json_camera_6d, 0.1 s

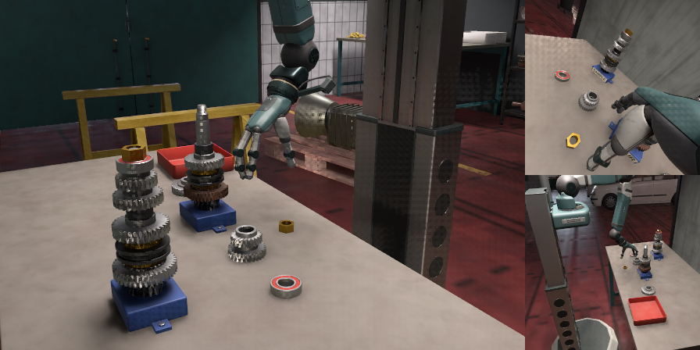R 14 -16 989, 10 97 20, -79 20 -58, 95, tips 15 -8 124, 21 101 126, 4 102 126. Base. Camera 1201, -2 -95 -31
{"arm": {"position": [0.014, -0.016, 0.989], "rotation": [0.602, 0.107, -0.791, -0.793, 0.199, -0.576], "gripper": 0.095, "thumb": [0.015, -0.008, 0.124], "index": [0.021, 0.101, 0.126], "middle": [0.004, 0.102, 0.126]}, "base": [0.000, 0.000, 0.000]}

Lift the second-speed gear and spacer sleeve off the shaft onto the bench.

{"arm": {"position": [0.022, -0.044, 1.025], "rotation": [0.473, 0.073, -0.878, -0.874, 0.162, -0.458], "gripper": 0.095, "thumb": [0.015, -0.008, 0.124], "index": [0.021, 0.102, 0.126], "middle": [0.004, 0.103, 0.126]}, "base": [0.000, 0.000, 0.000]}
